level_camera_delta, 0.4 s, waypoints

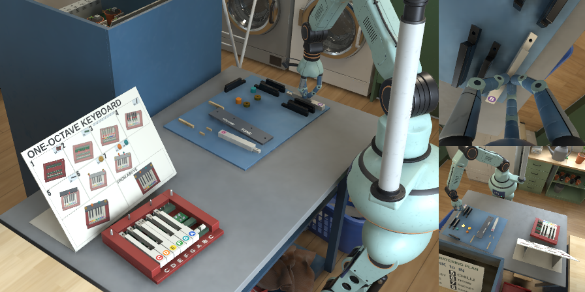R 339 1102 1858, 0 100 0, 66 0 75, 2, tips 0 -13 146, 6 3 147, -6 3 146. Base. Camera 1140, 1 59 81, 100 -1 0

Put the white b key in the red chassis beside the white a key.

R500485500500500500499t500511495i484490488m516491489 B500500500
